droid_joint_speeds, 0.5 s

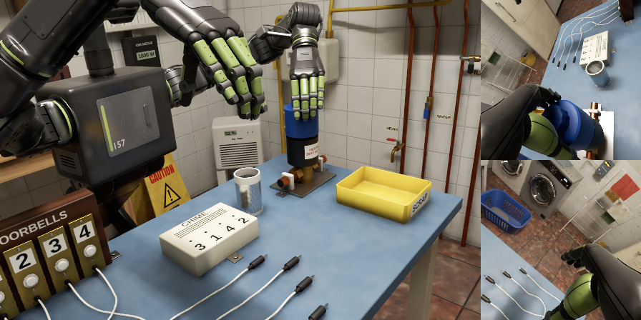R joints 110 30 -63 70 -110 101 -146, 578 -201 322, 0 0 -100, 100 0 0, 96, tips 15 -12 123, 21 106 124, 4 106 125, -13 107 122, -28 104 102. L joints 117 61 -94 100 119 -73 -20, 455 223 193, -1 1 -100, -49 87 1, 96, tips 15 11 123, 22 -105 125, 4 -105 126, -12 -105 121, -28 -104 103. Torso joints 284. Base. Camera 888 -551 430, -59 72 -38, 79 60 -9

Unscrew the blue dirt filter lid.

[0.00, 0.00, 0.00, 0.01, 0.00, 0.00, 0.00, 0.00, 0.000, 0.000, 0.000, 0.000, 0.000, 0.000, 0.000, 0.000, 0.000, 0.000, 0.000, 0.000, 0.000, 0.000, 0.000, -0.16, -0.15, 0.13, -0.31, 0.29, -0.31, -0.73, 0.00, 0.000, 0.000, 0.000, 0.000, 0.000, 0.000, 0.000, 0.000, 0.000, 0.000, 0.000, 0.000, 0.000, 0.000, 0.000, 0.000, 0.000, 0.000, 0.000]
